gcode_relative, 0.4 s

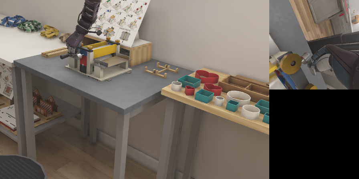R 379 -179 932, 16 40 -90, -96 -16 -24, 0, tips 17 33 105, 20 48 106, 5 44 105, -9 36 47, -18 35 43. Base. Camera -629 -1287 1415, 75 53 -40, 61 -79 8

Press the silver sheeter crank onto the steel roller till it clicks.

G91 G1 X-11.4 Y0.3 Z-0.1 A0.5 B4.3 C-4.3 S0.0
M100 (thumb) 0.7 0.4 -1.1
M100 (index) 0.9 3.1 0.9
